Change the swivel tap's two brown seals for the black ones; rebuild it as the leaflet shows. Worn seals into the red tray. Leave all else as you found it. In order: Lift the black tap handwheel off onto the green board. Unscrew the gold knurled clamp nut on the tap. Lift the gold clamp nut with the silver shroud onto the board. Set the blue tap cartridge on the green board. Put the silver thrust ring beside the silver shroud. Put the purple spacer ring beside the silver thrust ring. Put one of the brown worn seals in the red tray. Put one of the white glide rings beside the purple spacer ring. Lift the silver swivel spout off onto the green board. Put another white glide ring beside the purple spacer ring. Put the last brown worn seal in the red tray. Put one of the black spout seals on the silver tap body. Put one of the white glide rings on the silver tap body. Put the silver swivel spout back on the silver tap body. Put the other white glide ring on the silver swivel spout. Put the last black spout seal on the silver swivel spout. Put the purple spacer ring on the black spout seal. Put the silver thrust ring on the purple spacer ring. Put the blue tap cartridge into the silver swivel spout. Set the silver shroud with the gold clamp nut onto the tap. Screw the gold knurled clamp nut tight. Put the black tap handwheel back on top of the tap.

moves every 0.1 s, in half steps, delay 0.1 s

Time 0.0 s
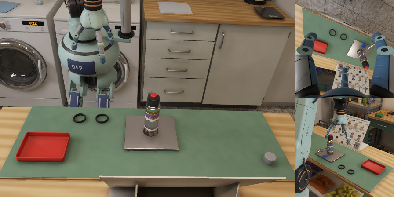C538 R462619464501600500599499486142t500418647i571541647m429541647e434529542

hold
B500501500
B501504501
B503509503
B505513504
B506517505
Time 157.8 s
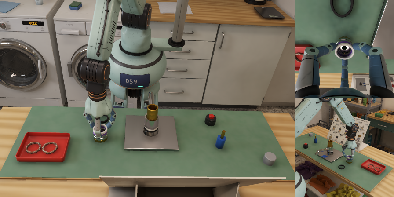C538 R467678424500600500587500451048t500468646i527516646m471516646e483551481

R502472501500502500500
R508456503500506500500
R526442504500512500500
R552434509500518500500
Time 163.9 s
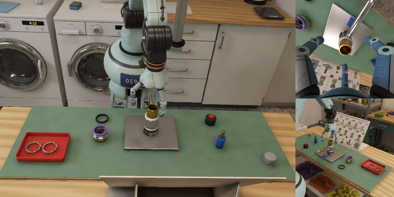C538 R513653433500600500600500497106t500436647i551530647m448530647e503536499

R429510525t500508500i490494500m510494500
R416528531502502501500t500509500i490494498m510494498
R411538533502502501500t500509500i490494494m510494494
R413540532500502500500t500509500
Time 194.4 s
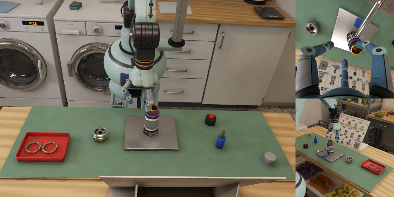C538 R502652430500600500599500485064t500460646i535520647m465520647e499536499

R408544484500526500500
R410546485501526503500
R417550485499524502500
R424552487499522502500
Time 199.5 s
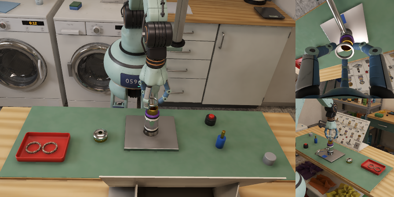C538 R513651432499600500561501420048t500468646i527516646m472516647e502535501

R504510499
R502508501
hold
R500500500
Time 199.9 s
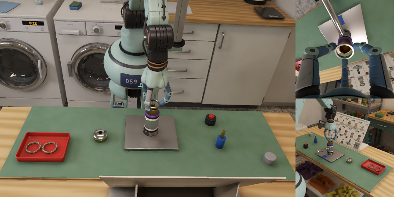C538 R514653432500600500560500420048t500468646i527516646m472516647e503536499

hold
R500500500500502500500
hold
R500500500500500500500
R500502500
R501506498
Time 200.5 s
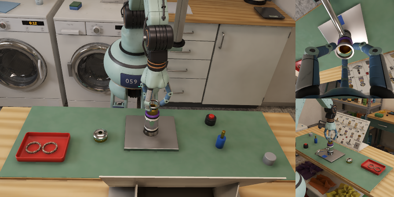C538 R514653432500600500559500419048t500468646i527516646m472516647e503536499

R501510498500492500500
R503510499500476500500
R502508501500464500500m507494498
R500506500500462500500
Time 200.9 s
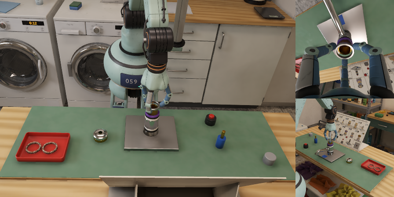C538 R514655431500600500566500425048t500468646i527516646m472516647e503537498

R500506500500462500500
R500504500500462500500
R499504502500462500500
R499506502500462500500
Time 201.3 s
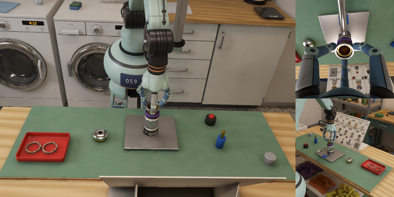C538 R515656431500600500585500447048t500468646i527516646m472516647e503537497

R502506501500462500500
R502506501501462498500
R500510500501464498500
R500514500500466500500
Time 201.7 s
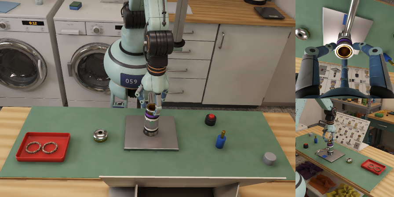C538 R515657432500600500597500474048t500468646i527515646m472515647e503538497

R500516500500472500500
R500514500500480500500
R500508500500488500500
hold
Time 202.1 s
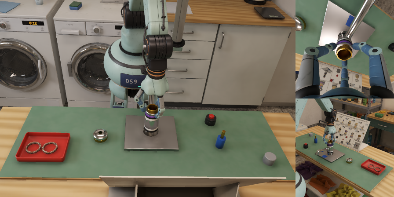C538 R515661432500600500600500495048t500468646i527515646m472515647e504539495

hold
Rt500505499i495497499m506497498
Rt500502500i498499500m502499500
Rt500499500i501501500m499500500
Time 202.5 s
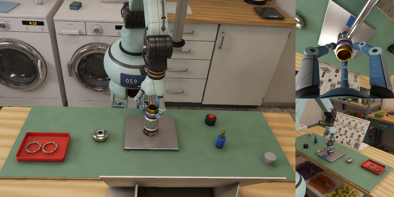C538 R515661432500600500600500497048t500468646i527516646m472516647e504539495

Rt500497500i503502500m497501500
Rt500495500i504502500m495502500
Rt500495500i505503500m495503500
Rt500497500m497502500
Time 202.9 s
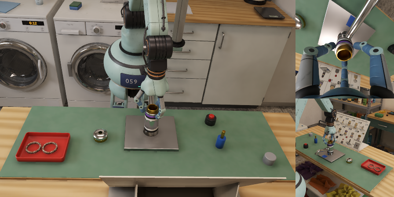C538 R515661432500600500600500497054t500464647i530517647m469517647e504539495

hold
Rm500501500
hold
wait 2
R500486500t500512500i489494500m511494500
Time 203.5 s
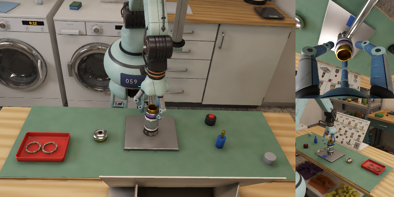C538 R515661432500600500600500497061t500461647i533519647m466519647e504539495

R500470500
R502456501500502500500t500512500i489494500m511494500
R507448498500504500500t500503499i497498499m504498499
R527454494500508500500t500506498i493495497m508495497
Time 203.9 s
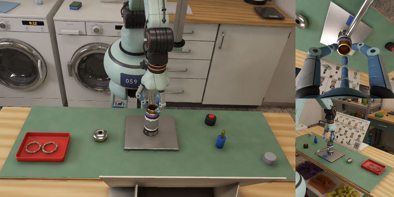C538 R515654432500600500600500496037t500474647i523514647m477513647e503537498

R554468489500512500500t500501500i498499499m502498499
R577490484500516500500t500504499i494497498m506497498
R592504478500518500500t500504499i495497499m505498499
R596512477500518500500t500500501i501501501m499501501
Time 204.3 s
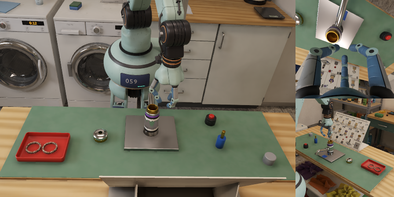C538 R528648429500600500599500486027t500477646i518511645m482510645e507536499

R598516478500520500500t500502500i498499500m502499500
R597518480500520500500t500499501i502501501m499500501
R597518480498518499500t500503499i496497499m504497499
R596518479499520497500t500499501i502501502m497501502
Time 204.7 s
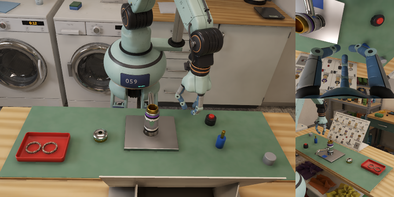C538 R550652424499600500596501471025t500479646i517510645m483510645e517543492

R596520479499520497500m497502501
R591524480498518499500i503502501
R582528481498516499500
R561530487501514498500
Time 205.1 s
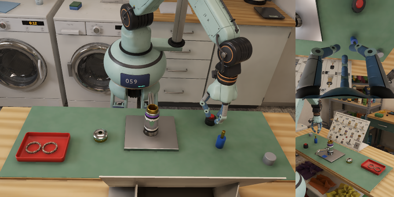C538 R571657419499600500591501458028t500478647i519511647m481511646e528553485

R541530491499510497500
R523524495499506497500
R511518499499504497500
R504512499
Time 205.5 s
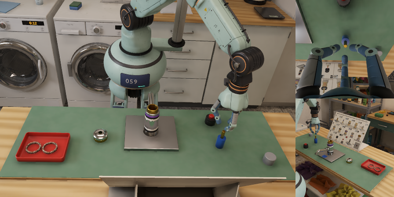C538 R579662417500600500588500452028t500478647i519511646m481511646e534560482

R500508500500502500500
hold
hold
hold
R500514500
